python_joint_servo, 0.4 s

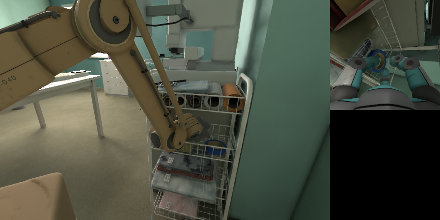R joints 77 64 152 34 37 11, 271 -722 757, 51 -70 -51, -44 -71 54, 26, tips 0 -24 119, 20 11 118, -20 11 118. Torso joints 13. Camera -250 -277 1121, 84 -41 -36, -44 -90 0
arm.servo_j([1.346, 1.126, 2.658, 0.590, 0.653, 0.189])
arm.gripper.move(0.026)
arm.move_thumb(0.000, -0.024, 0.119)
arm.move_index(0.020, 0.011, 0.118)
arm.move_middle(-0.020, 0.011, 0.118)
torso.move(0.013)

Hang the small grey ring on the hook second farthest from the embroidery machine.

arm.servo_j([1.376, 0.850, 2.675, 0.597, 0.819, -0.038])
arm.gripper.move(0.030)
arm.move_thumb(0.000, -0.025, 0.120)
arm.move_index(0.022, 0.012, 0.120)
arm.move_middle(-0.022, 0.013, 0.120)
